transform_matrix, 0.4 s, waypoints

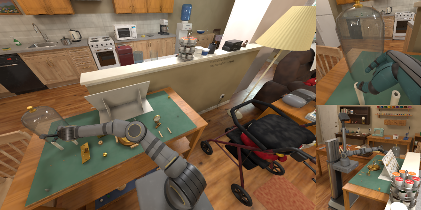R 520 555 120, 0 76 -65, 100 0 0, 15, tips 12 20 104, 13 59 105, 5 36 62. Base. Camera 17 129 659, 68 -27 -68, -37 -93 0
matrix: -0.001 1.000 -0.005 0.520 0.649 0.004 0.761 0.555 0.761 -0.002 -0.649 0.120; gripper: 0.015; thumb: 0.012 0.020 0.104; index: 0.013 0.059 0.105; middle: 0.005 0.036 0.062
base: 0.000 0.000 0.000

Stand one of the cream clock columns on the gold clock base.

matrix: -0.003 1.000 -0.003 0.507 0.646 0.004 0.763 0.567 0.763 0.000 -0.646 0.101; thumb: 0.012 0.021 0.104; index: 0.013 0.057 0.105; middle: 0.005 0.037 0.062
